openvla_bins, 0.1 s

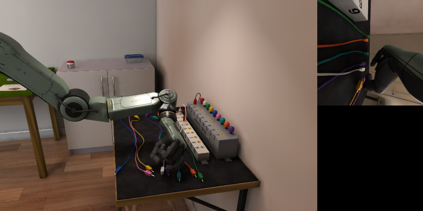R 7 207 814, -53 82 -23, 68 24 -69, 16, tips 22 32 129, 23 81 131, 8 52 90, -13 48 80. Base. Camera 529, 0 -93 -38

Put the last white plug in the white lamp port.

128 134 129 128 128 128 36 128 128 128 128 128 128 128 128 128 128 128 128 128 128 128
